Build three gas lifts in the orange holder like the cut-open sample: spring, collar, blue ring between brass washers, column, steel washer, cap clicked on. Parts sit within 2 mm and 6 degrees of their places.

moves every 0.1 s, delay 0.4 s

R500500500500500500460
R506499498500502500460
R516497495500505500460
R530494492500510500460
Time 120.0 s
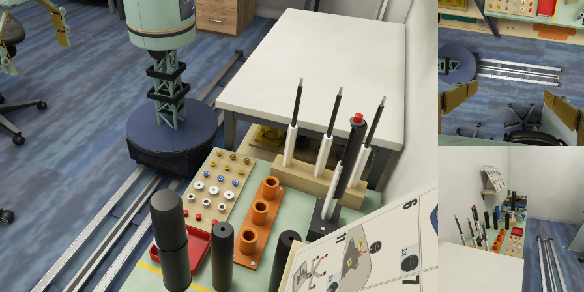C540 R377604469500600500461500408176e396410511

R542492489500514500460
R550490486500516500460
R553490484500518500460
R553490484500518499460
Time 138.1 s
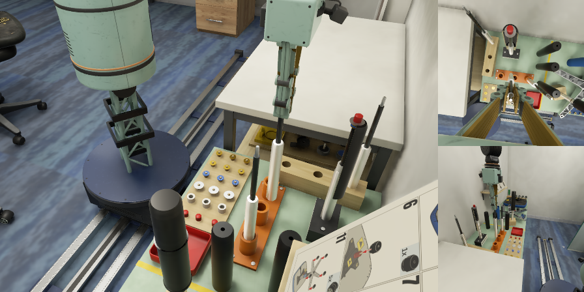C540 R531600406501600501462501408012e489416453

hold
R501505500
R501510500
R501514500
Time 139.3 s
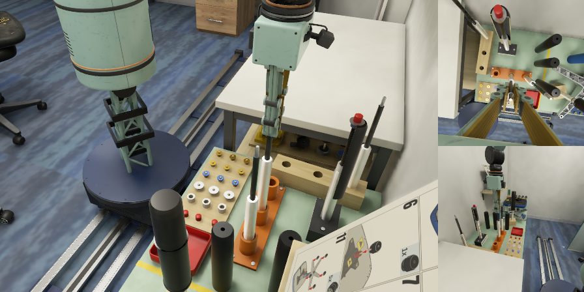C540 R528612404500600500462500408012e492425447

hold
hold
R500499500499500500520
hold
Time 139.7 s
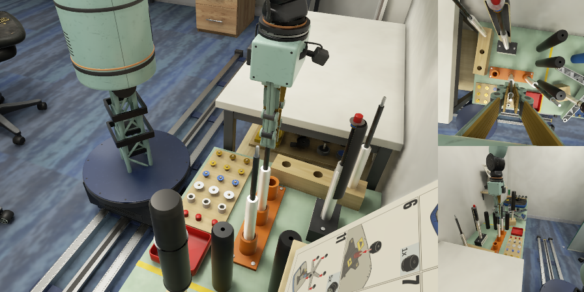C540 R528618404500600500462500408012e494428445

hold
hold
hold
hold
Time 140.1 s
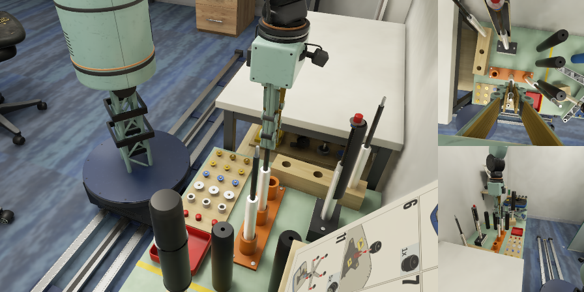C540 R528619404500600500462500408013e494428445

R500499500
R500491500
R500479500
R500465501
R500458501
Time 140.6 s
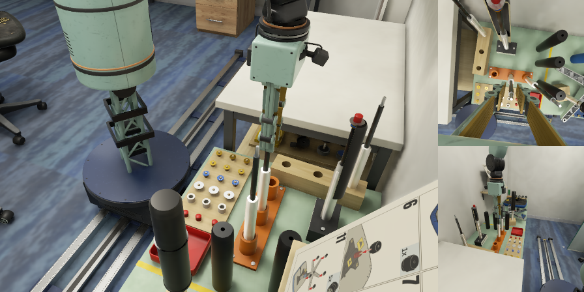C540 R528618404500600499462500408032e494428445

R502461501
R507470501
R521481506
R536488511
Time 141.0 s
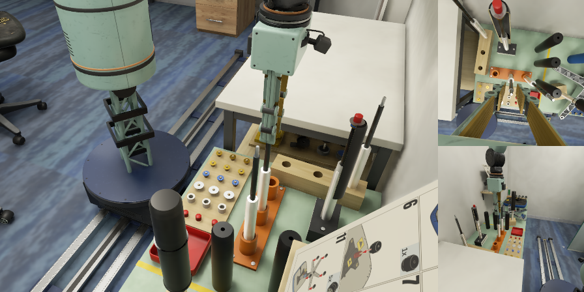C540 R528608404500600499462499408032e490419451

R547496515
R552499516
R553500517
R554500517
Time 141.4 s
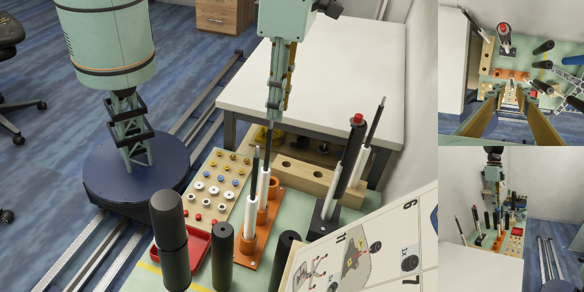C540 R533596406500600499461499408032e491414457

R553501517
R552501517
R553500517
R552501516
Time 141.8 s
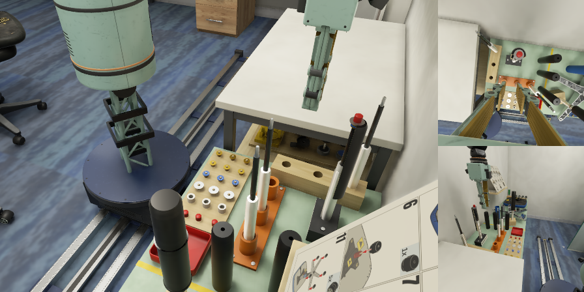C540 R555595413499600499461499408032e504419464

R551502515
R546503514
R534504511
R522503507
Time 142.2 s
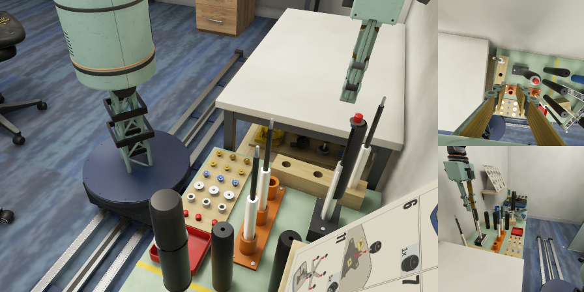C540 R578595420498600499462499408032e516426470

R511502503
R504500501
hold
hold
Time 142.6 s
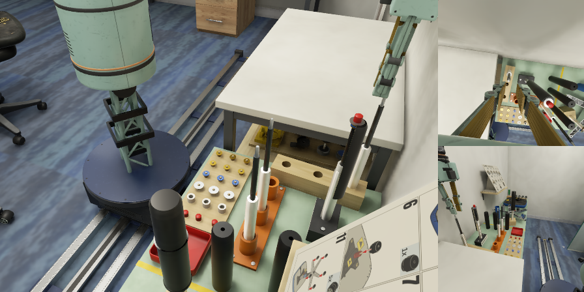C540 R595596426498600499462499408032e524432474

R501509498
R502519497
R501531498
R500536500
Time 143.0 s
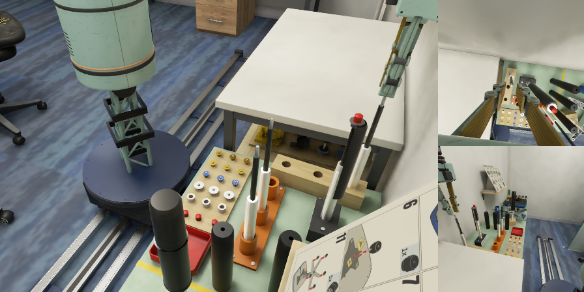C540 R597596426500600499462499408032e524432474

R500534500
R500529500
R500521500500500499500
R500516500
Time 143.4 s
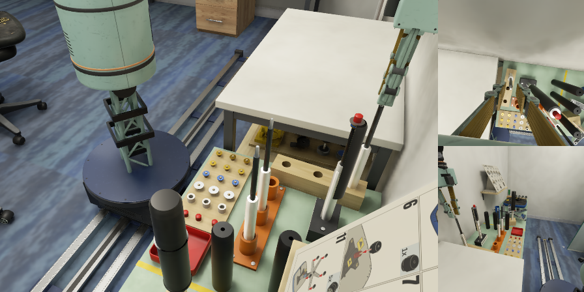C540 R597606425499600500462500408032e527440471

R500509500
hold
hold
R500500500500500500468
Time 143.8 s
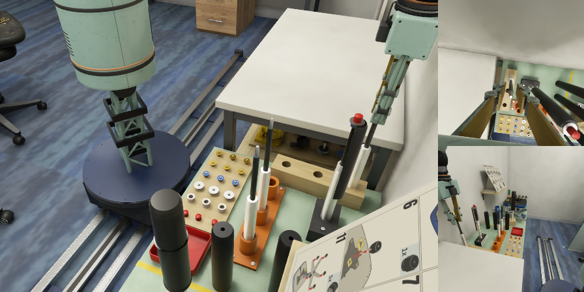C540 R597618425500600500462500408032e530446469

hold
hold
hold
hold
